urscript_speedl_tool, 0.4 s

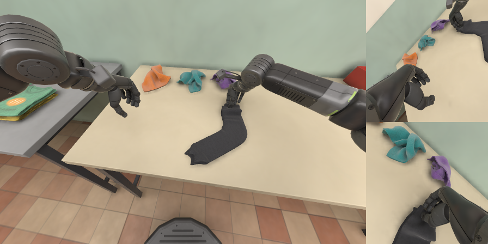R 223 382 449, -2 99 -10, 15 10 98, 9, tips 15 34 124, 21 59 125, 4 58 126, -13 58 122, -28 60 109. L -171 266 292, -1 100 0, -39 0 -92, 37, tips 15 -21 124, 21 -72 125, 4 -73 125, -13 -73 121, -28 -75 109. Base. Head 0 34. Camera 399, 0 75 66, 100 0 0

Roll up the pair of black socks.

speedl(in_tool([0.000, -0.005, 0.000, 0.00, 0.00, 0.00]), a=5) # right
rq_move(255) # right
set_thumb([0.000, 0.011, 0.002]) # right
set_index([0.000, -0.014, 0.000]) # right
set_middle([0.000, -0.018, 0.000]) # right
set_ring([0.000, -0.016, 0.000]) # right
set_little([0.000, -0.015, 0.000]) # right
speedl(in_tool([0.000, 0.000, 0.000, 0.00, 0.00, 0.00]), a=5) # left
rq_move(157) # left
set_thumb([0.000, 0.000, 0.000]) # left
set_index([0.000, 0.000, 0.000]) # left
set_middle([0.000, 0.000, 0.000]) # left
set_ring([0.000, 0.000, 0.000]) # left
set_little([0.000, 0.000, 0.000]) # left
set_base([0.000, 0.000, 0.000])
set_head([0.00, 0.00])
